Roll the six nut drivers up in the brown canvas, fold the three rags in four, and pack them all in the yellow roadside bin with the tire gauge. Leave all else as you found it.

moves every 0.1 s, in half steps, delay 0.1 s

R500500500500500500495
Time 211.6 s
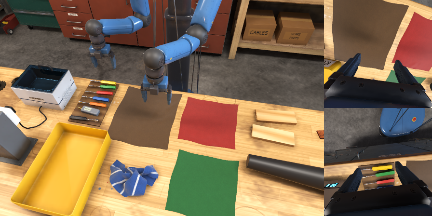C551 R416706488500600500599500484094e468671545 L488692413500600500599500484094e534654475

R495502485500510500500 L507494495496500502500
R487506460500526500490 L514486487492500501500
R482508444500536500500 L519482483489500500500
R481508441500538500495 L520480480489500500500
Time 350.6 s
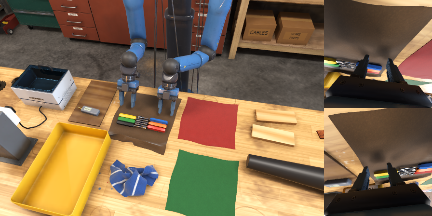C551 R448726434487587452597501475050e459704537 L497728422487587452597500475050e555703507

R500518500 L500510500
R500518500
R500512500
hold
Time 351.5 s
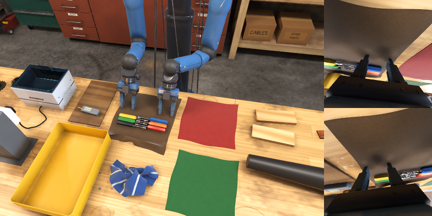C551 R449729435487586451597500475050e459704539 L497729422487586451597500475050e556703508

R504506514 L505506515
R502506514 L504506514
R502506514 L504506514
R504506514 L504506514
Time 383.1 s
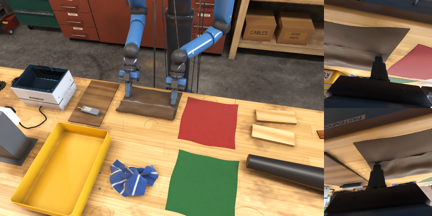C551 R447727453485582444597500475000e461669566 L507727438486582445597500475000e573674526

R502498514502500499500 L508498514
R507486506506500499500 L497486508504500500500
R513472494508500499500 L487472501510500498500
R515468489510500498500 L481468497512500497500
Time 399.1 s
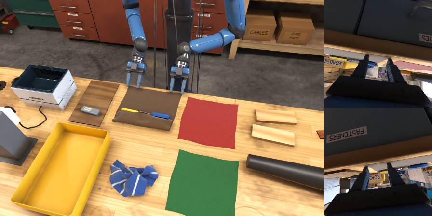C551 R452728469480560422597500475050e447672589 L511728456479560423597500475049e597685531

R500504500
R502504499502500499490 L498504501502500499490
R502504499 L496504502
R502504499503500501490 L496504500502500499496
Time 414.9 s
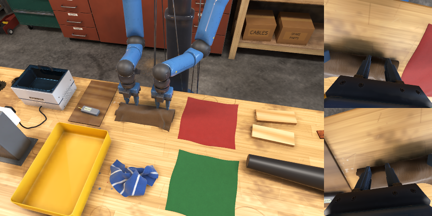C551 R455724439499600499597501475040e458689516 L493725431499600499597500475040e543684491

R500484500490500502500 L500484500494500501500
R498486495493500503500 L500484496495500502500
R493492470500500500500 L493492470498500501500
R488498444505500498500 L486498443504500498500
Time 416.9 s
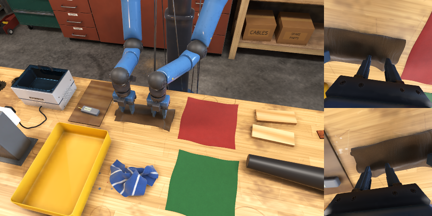C551 R451722423500600501597500475040e457684500 L489722415500600500597500475040e536677479

R500472500e501470502 L500470500e499470498
R500458500e500460500 L500458500e499458498
R501452502e500458500 L501454502e499458498
R501456502e500460500 L501456502e500458500
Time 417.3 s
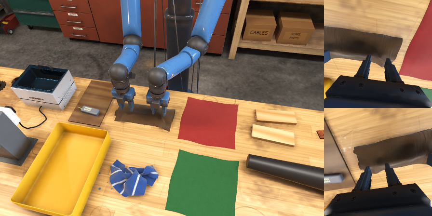C551 R451714423500600500597500475040e457676500 L489714415500600500597500475040e536669479

R500468500e501464502 L500468500e500462500
R500486500e501480502 L500486500e500478500
hold
hold
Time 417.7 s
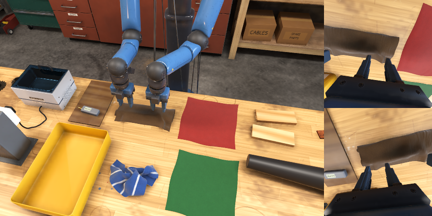C551 R451710423500600501597500475040e457671500 L489710415500600500597500475040e536664479

hold
hold
R526498500500484500500 L531498497500516500500
R551498497500468500503 L561498495500532500503
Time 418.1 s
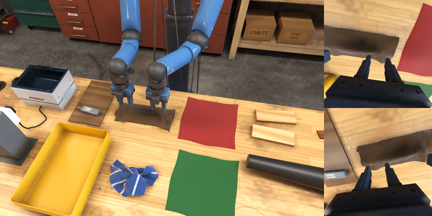C551 R453710423500600501598500480040e457671500 L492710415500600500596500471040e538665479

R562498497500464500500 L574500494500538500500
R562498497500464500500 L576500493500538500500
R562500497500462500500 L573500492500536500500
R559500496500462500503 L571500493499536498504
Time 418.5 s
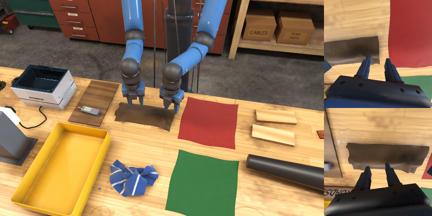C551 R466710422499600501600501508043e462671499 L508710413499600500583501445043e546668482

R557500497500464500500 L571498493499538498500
R558500498499464498500 L571498493500538500500
R560498498499462498500 L571500493502536499500
R562498497500462500500 L571500493501536497500
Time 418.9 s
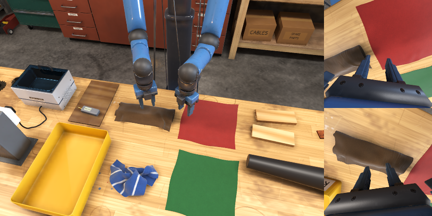C551 R479710421500600500593500536044e466670498 L523710411499600501565501424044e552670483

R559498496500464500503 L573500492499538498500
R559500496500464500500 L573500492500538500503
R560500498500462500500 L571500493500538500500
R560500498500462500500 L571498493500538500500
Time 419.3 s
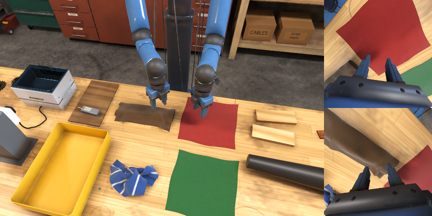C551 R493710420499600500579501561047e471668495 L539710409500600501540501409047e558671484

R560498498500464500500 L571498493499536498500
R559498496499464498500 L571500493499536498500
R559500496499464498500 L571500493500538500500
R559500496500462500503 L571500493500538500500
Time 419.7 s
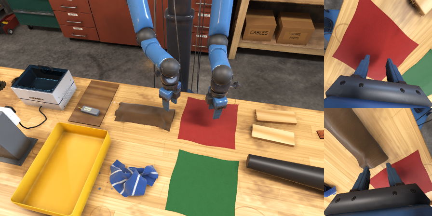C551 R506710419499600499559501580047e477666492 L555710407500600500513500401047e562672484

R560498498500462500500 L571498493499538498503
R560498498500464500500 L571498493499538498500
R559498496500464500500 L571500493500536500500
R556498497500466500500 L567500493500534500500
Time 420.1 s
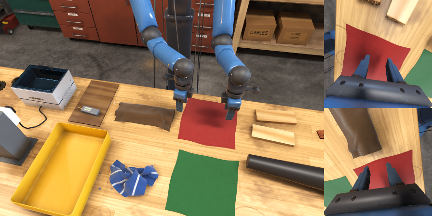C551 R519710418499600500534501594050e483662489 L571710405500600500485500401047e567671483

R534500498499478498500 L541498495499522498500
R511500500
hold
L496498502500500500500
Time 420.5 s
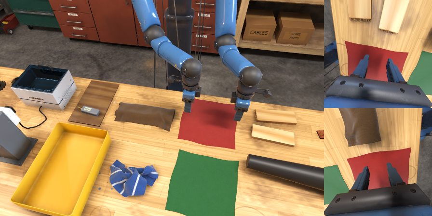C551 R524710418500600499525501597050e485661488 L576710405500600500475500403050e569671482

L498500501
hold
hold
hold
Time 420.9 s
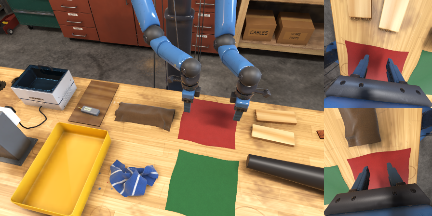C551 R523710418500600499525501597050e485661488 L576710405500600500475500403050e569671482

hold
hold
hold
R499498503 L499498503
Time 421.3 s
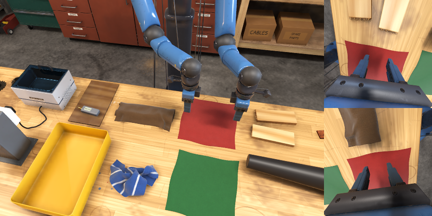C551 R523710418500600499525501597050e485661488 L576710405500600500475500403050e569671482

R499496503 L502496504
hold
L500498500
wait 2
R497532499 L496532500
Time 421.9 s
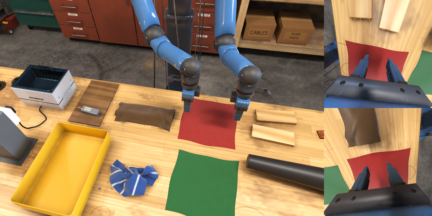C551 R523709418500600499525501597050e485661488 L576709405500600500475500403050e569671482

R493566499 L495566498
R491578500 L495578498
R495570498500500500500 L495570498
R497548497 L496548500
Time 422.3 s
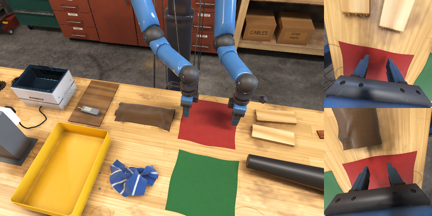C551 R522723418500600500525500597050e484662489 L575723405500600500475500403050e568672484

R499524498 L498526501
R500514500 L500514500
R499512503 L501512502
R499512503 L500510500
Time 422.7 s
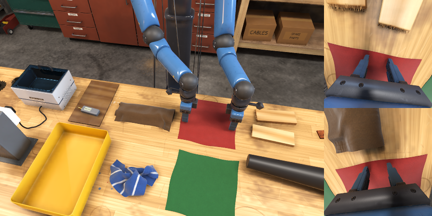C551 R522729418500600500525500597050e484661488 L575729404500600500475500403050e568672484

R500512500 L500512500
hold
hold
hold
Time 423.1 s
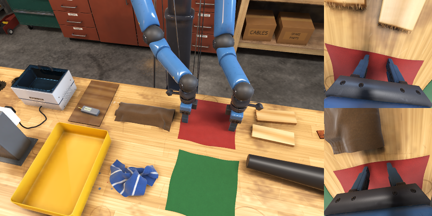C551 R522730418500600500525501597050e485661488 L575730404500600500475500403050e568672484

R500504500500500500495 L500504500500500500494
hold
hold
hold
hold
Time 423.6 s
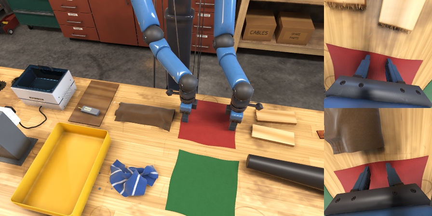C551 R522730418500600500525500597045e484661488 L575730404500600500475500403044e568672484

hold
R500504500500500500495 L500504500501500502496
hold
hold
R500504500500500500496 L500504500500500500495
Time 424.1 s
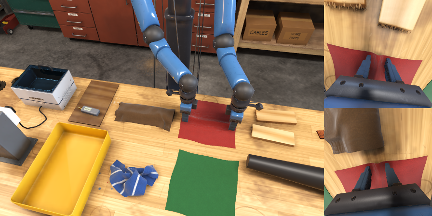C551 R522730418500600500525500597040e484661488 L575730404500600500475500403040e568672484

hold
hold
R500504500500500500495 L500504500502500499496
hold
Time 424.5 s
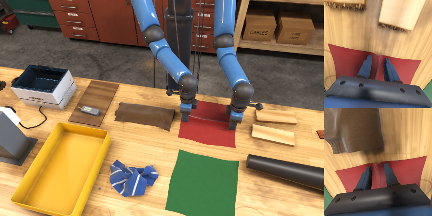C551 R522730418500600500525500597031e485661488 L575730404500600500475500403031e568672484

hold
R498504501500500500495 L499504503500500500495
hold
hold
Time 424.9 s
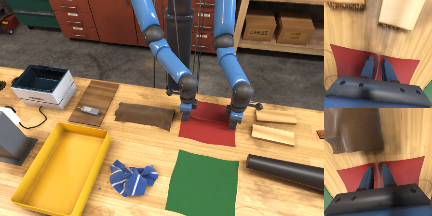C551 R522730418500600499525500597027e484661488 L575730404501600500475500403026e568672484

R500504500501500502496 L500504500501500502496
hold
R500504500500500500500
hold
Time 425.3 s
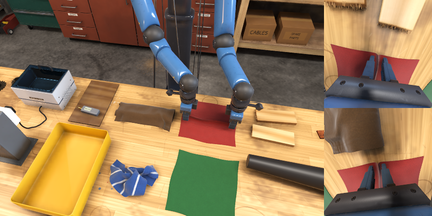C551 R522730418500600500525500597023e485661488 L575730404500600500475500403022e568672484

R498504501500500500495 L500504500500500500495
hold
hold
hold
R500504500500500500495 L501504502502500499495
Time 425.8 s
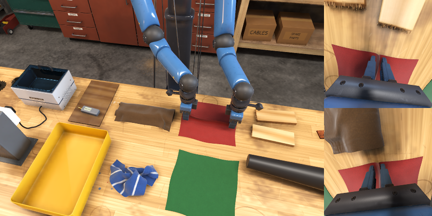C551 R522730418500600499525501597018e485661488 L575730404500600500475500403018e568672484

hold
hold
hold
R498504501500500500494 L500504500500500500494
R498504501500500500494 L500504500500500500494
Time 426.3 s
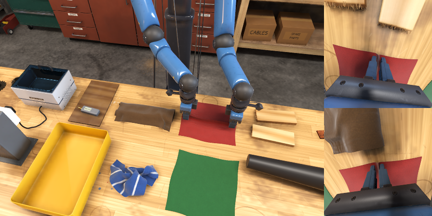C551 R522730418500600499525501597006e484661488 L575730404501600500475500403006e568672484

R498504501500500500495 L501504502501500502495
hold
hold
L500504500
